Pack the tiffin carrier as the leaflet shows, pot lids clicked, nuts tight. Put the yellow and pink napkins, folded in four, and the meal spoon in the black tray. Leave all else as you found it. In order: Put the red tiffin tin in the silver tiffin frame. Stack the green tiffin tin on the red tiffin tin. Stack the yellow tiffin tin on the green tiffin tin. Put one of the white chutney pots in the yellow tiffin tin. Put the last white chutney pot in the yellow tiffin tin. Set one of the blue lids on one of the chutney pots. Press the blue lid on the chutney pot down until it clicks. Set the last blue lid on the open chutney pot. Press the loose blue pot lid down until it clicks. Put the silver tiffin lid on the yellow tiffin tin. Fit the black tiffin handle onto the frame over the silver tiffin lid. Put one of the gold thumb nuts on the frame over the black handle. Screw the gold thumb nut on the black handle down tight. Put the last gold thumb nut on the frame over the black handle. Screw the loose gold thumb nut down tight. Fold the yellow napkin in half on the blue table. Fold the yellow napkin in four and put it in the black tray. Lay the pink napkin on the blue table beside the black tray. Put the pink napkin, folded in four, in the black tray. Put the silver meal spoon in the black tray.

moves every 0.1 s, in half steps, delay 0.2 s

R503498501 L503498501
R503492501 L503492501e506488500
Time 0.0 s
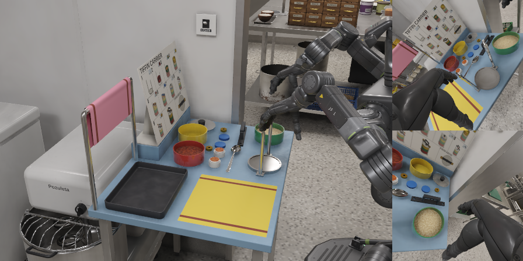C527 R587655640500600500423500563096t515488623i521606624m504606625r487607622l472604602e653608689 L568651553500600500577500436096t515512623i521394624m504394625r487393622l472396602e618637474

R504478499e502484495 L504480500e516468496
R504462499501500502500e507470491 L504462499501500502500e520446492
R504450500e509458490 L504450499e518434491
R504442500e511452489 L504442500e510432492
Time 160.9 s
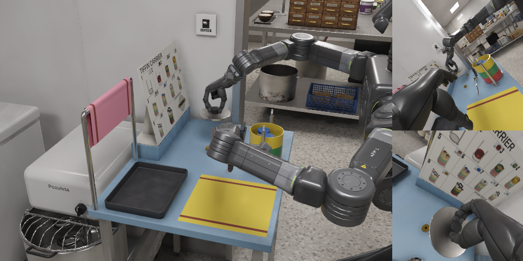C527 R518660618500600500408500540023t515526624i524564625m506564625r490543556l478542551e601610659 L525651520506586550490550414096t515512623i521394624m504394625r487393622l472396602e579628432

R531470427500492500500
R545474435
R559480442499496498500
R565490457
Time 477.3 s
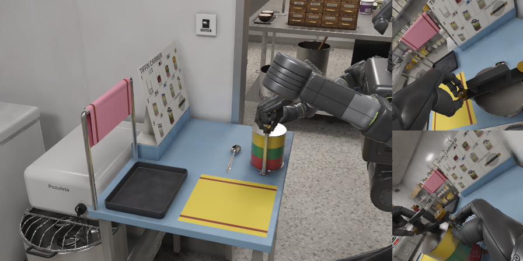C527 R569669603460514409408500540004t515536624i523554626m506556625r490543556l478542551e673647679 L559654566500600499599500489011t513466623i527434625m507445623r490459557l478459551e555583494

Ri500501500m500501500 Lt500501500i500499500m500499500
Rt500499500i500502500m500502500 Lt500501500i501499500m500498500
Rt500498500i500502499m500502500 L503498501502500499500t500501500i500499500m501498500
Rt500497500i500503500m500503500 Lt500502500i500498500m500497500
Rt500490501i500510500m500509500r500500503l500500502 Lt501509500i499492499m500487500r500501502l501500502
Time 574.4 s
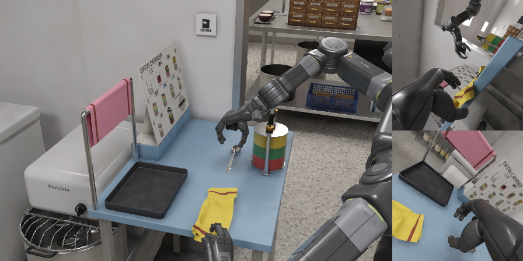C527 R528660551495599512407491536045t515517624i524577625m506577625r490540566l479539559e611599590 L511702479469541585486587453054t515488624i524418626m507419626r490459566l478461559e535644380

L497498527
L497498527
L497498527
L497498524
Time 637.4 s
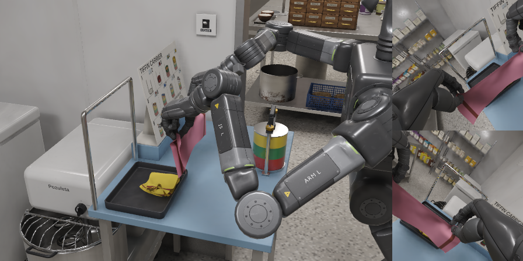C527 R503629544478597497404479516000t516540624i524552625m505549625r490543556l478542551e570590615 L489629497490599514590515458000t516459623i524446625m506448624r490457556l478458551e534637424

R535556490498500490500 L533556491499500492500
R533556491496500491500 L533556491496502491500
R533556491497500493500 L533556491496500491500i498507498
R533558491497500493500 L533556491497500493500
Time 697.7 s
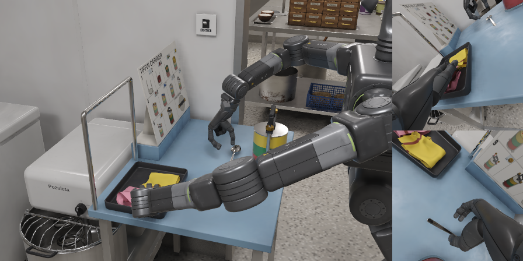C527 R526682589536593490411537527039t514520624i524574625m506574625r490541566l478539559e593607632 L467700505498597526509526404030t556396574i527356597m504347602r482355598l460377585e523622433

L501522497
L502516499
L502510499
L502506499
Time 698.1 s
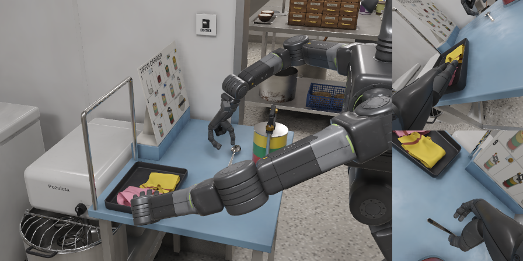C527 R526682589536593490411537527039t514520624i524574625m506574625r490541566l478539559e593607632 L467706505497597526509526404030t556396574i527356597m504347602r482355598l460377585e524625436

hold
hold
hold
L501486497
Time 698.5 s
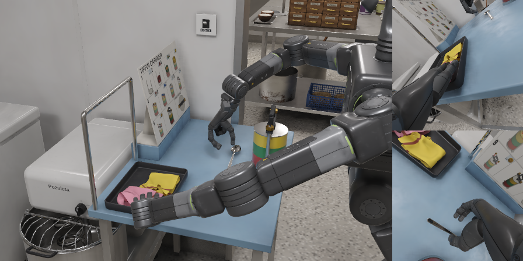C527 R526682589536593490411537527039t514520624i524574625m506574625r490541566l478539559e593607632 L467707505497597526509526404030t556396574i527356597m504347602r482355598l460377585e524626437

L501472497
L500458496
L502450493
L501446480
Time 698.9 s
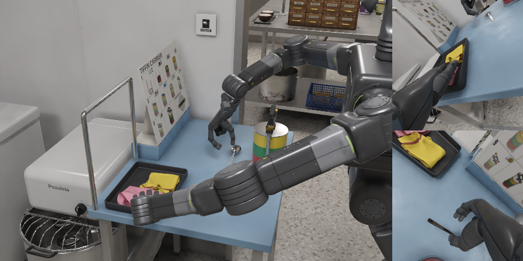C527 R526682589536593490411537527039t514520624i524574625m506574625r490541566l478539559e593607632 L467702505497597526509526404030t556396574i527356597m504347602r482355598l460377585e523623434

L502446467
L502446450497500499500
L503448437496500500500
L502448430496500500500
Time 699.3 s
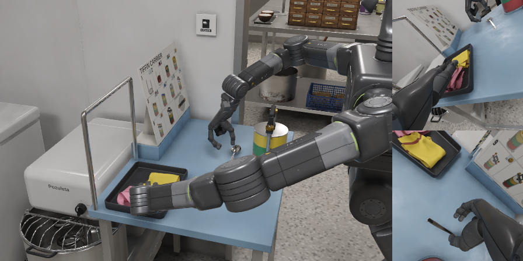C527 R526682589536593490411537527039t514520624i524574625m506574625r490541566l478539559e593607632 L467692498497597525509525404030t556396574i527356597m504347602r482355598l460377585e524614425

L503450432
L502454439497500499500
L503460447497500499500
L502468461497500499500
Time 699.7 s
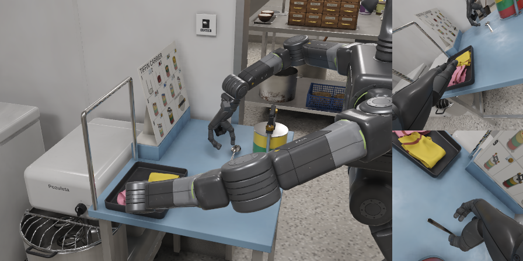C527 R526682589536593490411537527039t514520624i524574625m506574625r490541566l478539559e593607632 L467682484497597522510523403030t556396574i527356597m504347602r482355598l460377585e527607414

L502478473497500499500
L503488486
L502494495
hold
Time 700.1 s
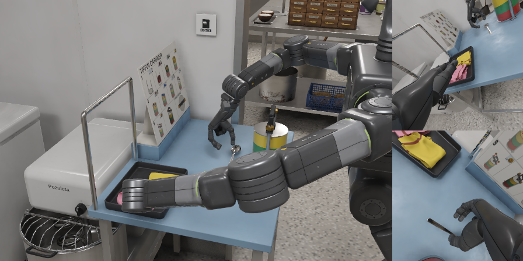C527 R526682589536593490411537527039t514520624i524574625m506574625r490541566l478539559e593607631 L467677478498598521510521403030t556396574i527356597m504347602r482355598l460377585e529603410

hold
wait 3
Re493484498
Re488468498
Re486460497
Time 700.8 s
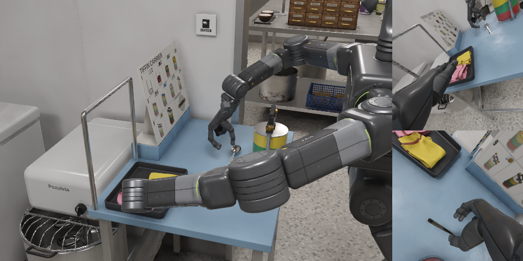C527 R526682589536593490411537527039t514520624i524574625m506574625r490541566l478539559e593606631 L467677478498598521510521403030t556396574i527356597m504347602r482355598l460377585e529603410

Re483458494
Re482458492
Re484468491
hold
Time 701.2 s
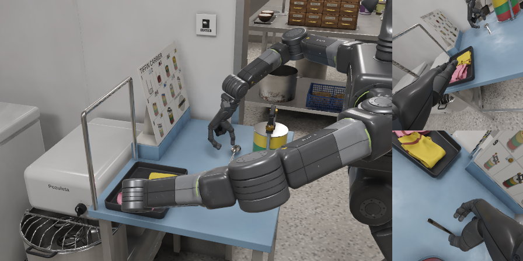C527 R525682589536593490411537527039t514520624i524574625m506574625r490541566l478539559e590597630 L467677478498598521510521403030t556396574i527356597m504347602r482355598l460377585e529603410

hold
hold
R504502500500498500500t501502500i500499500
R507506502503498501500t501506500i499497500m500497500r500500499l501500499
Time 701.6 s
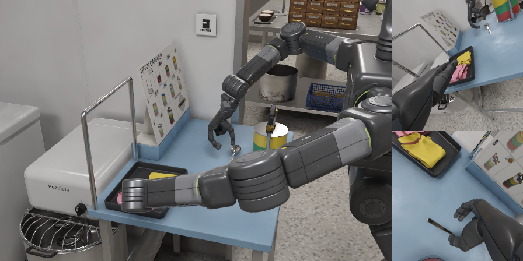C527 R525682589536593490411537527039t514520624i524574625m506574625r490541566l478539559e589595630 L467677478498598521510521403030t556396574i527356597m504347602r482355598l460377585e529603410

R508510503507498502500t500503500i500496500m500496500r500499500l500500501
R509512505510498503500t500503500i500498500m500498500l501500500
R510512503510496504500t500500501i500499500m500499500l500500501
R512514504510496504500t500503500i500495500m500496500
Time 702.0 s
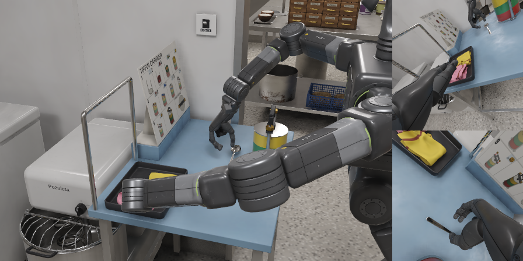C527 R526684589535593494410535527032t515524624i524571625m506571625r490540566l479539559e589596630 L467677478498598521510521403030t556396574i527356597m504347602r482355598l460377585e529603410

R510514504510498503500t500504500
R510514504510498503500t500505500i500495500m500496500
R510514503508496503500t500504500i500496500m500496500
R510516504507498502500i500498500m500499500
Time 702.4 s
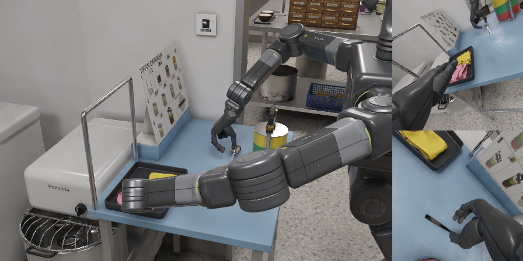C527 R528688590533594502409531527024t515528624i524566625m506567625r490540566l479539560e588597630 L467677478498598521510521403030t556396574i527356597m504347602r482355598l460377585e529603410

R510520504t500507498i499496499m500496499r500501498l500500498
R510522503503500501500t500501500i500499500m500499500r500501500l500499500
R512522502t500505499i500497500m500497500r499500500l500500499
R512520502t500498501i501500501m500499501r500500502l500500501
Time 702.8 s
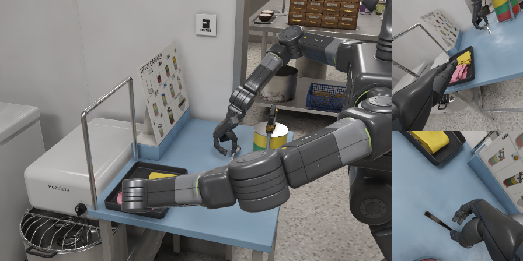C527 R530692591532595505408529527015t515533623i523562625m506564624r490540565l479539559e588599629 L467677478498598521510521403030t556396574i527356597m504347602r482355598l460377585e529603410

R510518503t500502500i500499500m500499500r500500501
R507516502t500497501i500501500
R506514500
R504508500
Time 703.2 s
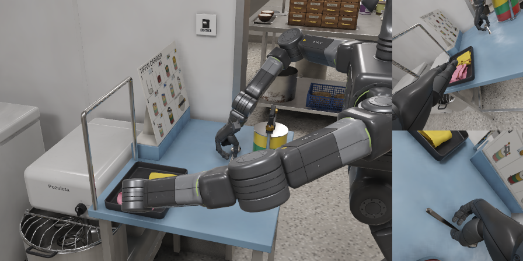C527 R532696592532595505408529527014t515533624i524562625m506562625r490540566l478539560e588602629 L467677478498598521510521403030t556396574i527356597m504347602r482355598l460377585e529603410

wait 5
R503500501
hold
hold
R503498501t500504500i500498500m500498500
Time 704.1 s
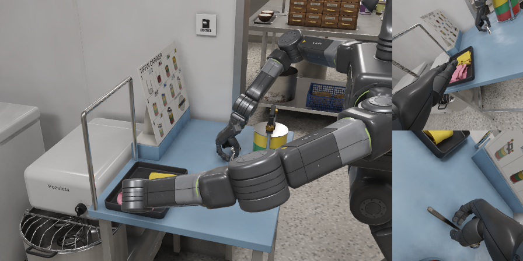C527 R532698592532595505408529527016t515531625i524562625m506562625r490540566l478539560e588602629 L467677478498598521510521403030t556396574i527356597m504347602r482355598l460377585e529603410

Rt500506500i500495500m500496500
Rt500506500
Rt500506500i500495500m500496500
Rt500505500i500495500m500496501
Rt500502500i500497500m500496501
Rt500500499i500500499m500495500
